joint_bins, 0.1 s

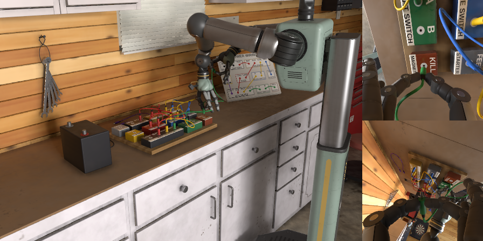R joints 95 74 -98 118 -38 12 -45, 554 -193 235, 38 66 -64, -90 9 -44, 5, tips 0 -13 128, 23 78 145, 0 10 129, -23 78 145. L joints 106 11 -117 95 -67 16 -30, 504 37 111, -5 3 -100, 92 -40 -6, 5, tips 0 13 144, 23 -87 141, 0 -10 146, -23 -78 145. Torso joints 834. Base. Camera -264 1609 658, 47 -82 -33, -87 -49 -2

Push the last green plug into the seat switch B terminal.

128 128 128 128 128 128 128 0 128 128 128 128 128 128 128 128 128 128 128 128 127 128 128 129 129 126 129 0 128 128 128 128 128 128 128 128 128 128 128 128 128 128 128 128
